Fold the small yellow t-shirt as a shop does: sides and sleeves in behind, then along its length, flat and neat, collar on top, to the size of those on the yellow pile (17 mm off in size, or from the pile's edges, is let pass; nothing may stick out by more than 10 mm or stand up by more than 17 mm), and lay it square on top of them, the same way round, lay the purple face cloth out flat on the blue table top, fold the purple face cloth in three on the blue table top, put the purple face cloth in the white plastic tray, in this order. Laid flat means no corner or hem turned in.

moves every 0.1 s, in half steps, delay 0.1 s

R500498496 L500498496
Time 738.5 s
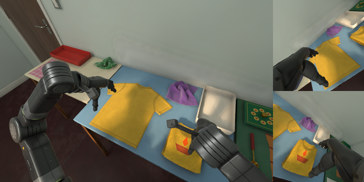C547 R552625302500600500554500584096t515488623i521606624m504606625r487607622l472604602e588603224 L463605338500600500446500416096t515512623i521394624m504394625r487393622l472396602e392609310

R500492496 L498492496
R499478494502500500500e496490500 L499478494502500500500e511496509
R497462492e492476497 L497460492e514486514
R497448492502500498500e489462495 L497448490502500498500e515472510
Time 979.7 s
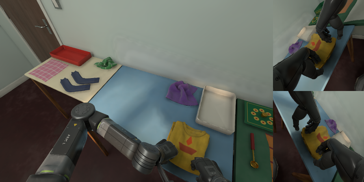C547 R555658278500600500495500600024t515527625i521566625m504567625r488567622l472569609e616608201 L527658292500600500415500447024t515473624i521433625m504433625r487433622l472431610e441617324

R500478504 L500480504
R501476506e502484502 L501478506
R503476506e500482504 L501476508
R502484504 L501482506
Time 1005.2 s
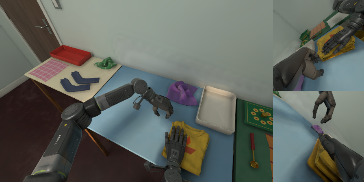C547 R540681313517588544532453582029t556604574i527643597m504653603r482645597l460623585e591647229 L529653345514599495406515532030t515476624i521431625m504431625r488430622l472428609e432617324

Rl500501499
Rm500502496
Rm500501497
Rm500499500
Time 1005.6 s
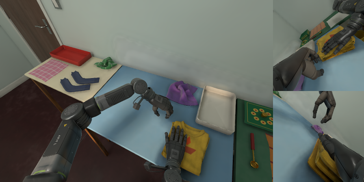C547 R539681313517588544531453582030t557604574i527643597m504655600r482645597l460624584e591647229 L529653345514599495406515532030t515476624i521431625m504431625r488430622l472428609e432617324

R500504496t499500501m500499502
R500508496
R500510498
R502512498t501500500m500499501
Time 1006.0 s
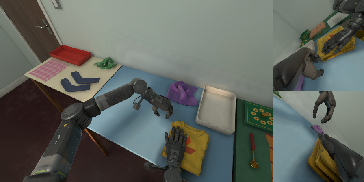C547 R539681313517588544532453582031t556603575i527644597m504654601r482645597l460625583e591647229 L529653345514599495406515532030t515476624i521431625m504431625r488430622l472428609e432617324

R502512496
R502512496m500499501
Rr500499501
R502514496m500498502
Rt497501500
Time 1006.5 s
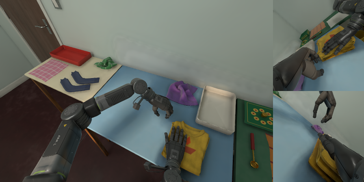C547 R539682313517588544532453582031t557603574i527644596m504654601r482645597l460625583e591648229 L529653345514599495406515532030t515476624i521431625m504431625r488430622l472428609e432617324

hold
Rm501499502
Ri500498502
hold
Rm500498502
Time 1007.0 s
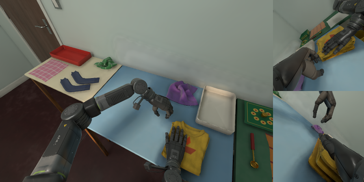C547 R539682313517588544532453582029t554605574i527643597m505654602r482645597l460625583e591648229 L529653345514599495406515532030t515476624i521431625m504431625r488430622l472428609e432617324

hold
R500506496t501499500
R500470496m500498502
R504432496496500500500t502499500e512472516
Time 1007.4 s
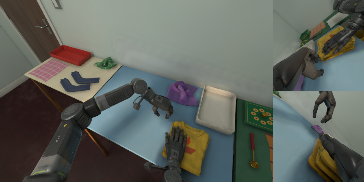C547 R539680313517589543532454583029t554604574i527643597m505653603r482645597l460625583e591647229 L529653345514599495406515532030t515476624i521431625m504431625r488430622l472428609e432618324

R512404497492500503500m500499501e522454521
R523396493483500506500i500501499m500501499e528442519
R538402486479500508500e536438506
R552404482477500509500e543432495
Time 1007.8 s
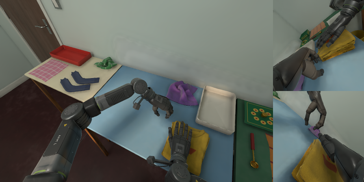C547 R544661311514593534533463587029t556603574i527643597m505653603r482644598l460625583e596637232 L529653345514599495406515532030t515476624i521431625m504431625r488430622l472428609e432617324

R561410481475500509500m500501499
R565410481475500509500
R564414483473500511500
R566418484471502511500
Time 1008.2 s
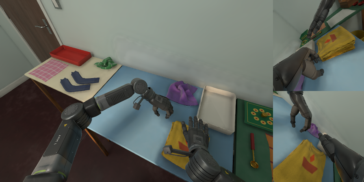C547 R556644307508598517535481592030t556603574i527643597m505654602r482644598l460625583e604624230 L529653345514599495406515532030t515476624i521431625m504431625r488430622l472428609e432617324

R570420484470502513500
R564430485473500511500
R541456491483500508500
R513482495
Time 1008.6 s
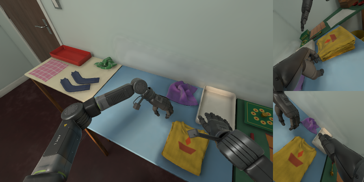C547 R568631305500600500536500593030t556603574i527643597m505654602r482644598l460625583e608614228 L529653345514599495406515532030t515476624i521431625m504431625r488430622l472428609e432617324

R500498498e502492498
hold
hold
R503500494502498500500 Lt500501500i500499500m500499500l500499500
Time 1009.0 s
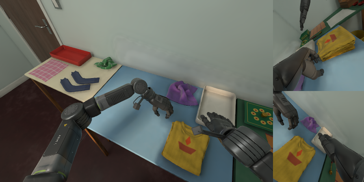C547 R568631304500600499536501593030t556603574i527643597m505654602r482644598l460625583e608613227 L529653345514599495406515532030t515476624i521431625m504431625r488430622l472428609e432617324

R526504481504488498500 L500498500498500496500t500507500i500494500m500494500r500494500l500494500
R553510464506476499500 L502498500499500494500t500508500i500493500m500493500r500493500l500493500
R568516456508470501500 L504498498499500492500
R568522456508470501500 L506498497497500492500
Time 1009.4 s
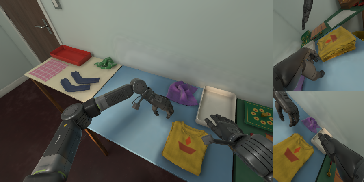C547 R577633299500600503523497597030t556603574i527643597m505654602r482644598l460625583e613615214 L530653345518598494407519532043t515483624i521424625m504424625r487424622l472422609e431619324

R563530461508470501500 L506500499497500492500i500499500
R556534466508468501500 L506502499497500492500
R552540472508468501500 L508502497497500492500
R549544474508468501500 L511502495497500492500
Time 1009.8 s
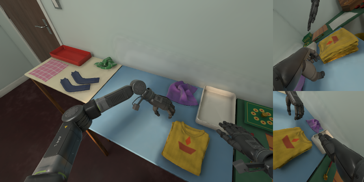C547 R589640293499600508501492600030t556603574i527643597m505654602r482644598l460625583e615617194 L532653345523597492408525531045t515484624i521423625m504423625r487423622l472421609e432621323

R543548477508470501500 L511502495497500492500
R541550481508470501500 L513502495497500492500
R534554486508468501500 L513502493499500492500
R529556489508468499500 L515504494499500492500
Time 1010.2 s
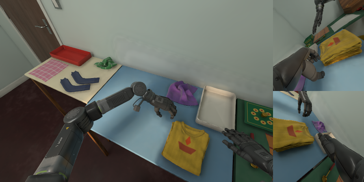C547 R597650289495599513480486597030t556603574i527643597m505654602r482644598l460625583e615617183 L535654344529595490410530531045t515484624i521423625m504423625r487423622l472421609e433624323

R523560493508468499500 L513506493497500492500
R519560496508468501500 L515506494497500492500
R512564501508468501500 L515508492497500492500
R509568505510468501500 L517514490497500490500
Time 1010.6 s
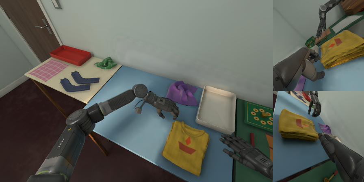C547 R601663289491598517459481589030t556603574i527643597m505654602r482644598l460625583e614622183 L538656342534593488412536530045t515484624i521423625m504423625r487423622l472421609e434627322

R507578509510470503500e491538527 L521528488495500487500
R507580511508472503500e488544535 L523540489495500487500
R503554508506480503500 L515532492497500492500
R500520502 L505512495
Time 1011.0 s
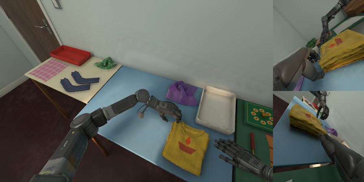C547 R603678291485597520444475579030t556603574i527643597m505654602r482644598l460625583e611630188 L543662340541590486415543529045t515484624i521423625m504423625r487423622l472421609e437633319

hold
hold
hold
hold
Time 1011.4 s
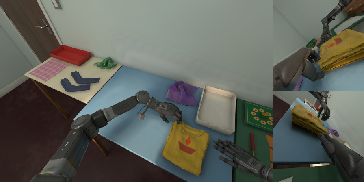C547 R603678291485597521444474579030t556603574i527643597m505654602r482644598l460625583e611630188 L543662340541590486415543529045t515484624i521423625m504423625r487423622l472421609e437633319

R498498502
R496496502 L496498500
hold
hold
hold
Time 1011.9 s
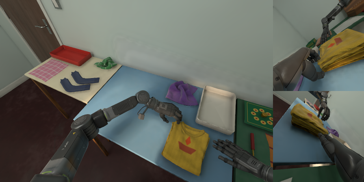C547 R603678291485597521444475579030t556603574i527643597m505654602r482644598l460625583e611631188 L543662340541590486415543529045t515484624i521423625m504423625r487423622l472421609e437633319

R491500507 L508500497
R486500516 L517502496
R482500518 L521500494
R482498514 L517500494
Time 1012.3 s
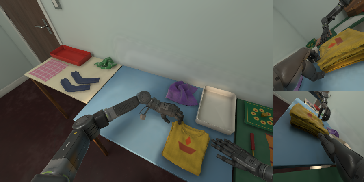C547 R601678293485597521444475579030t556603574i527643597m505654602r482644598l460625583e611632191 L546663340541590486415543529045t515484624i521423625m504423625r487423622l472421609e439633319

R483498508 L513498491
R485496506 L511498491
R485496506 L509496493
R485496506 L509498493
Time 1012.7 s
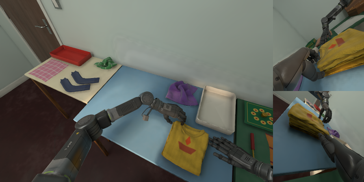C547 R598678295485597521444475579030t556603574i527643597m505654602r482644598l460625583e611632192 L549663338541590486415543529045t515484624i521423625m504423625r487423622l472421609e441633319

R485498506 L509498495
R487498505 L507498495
hold
hold
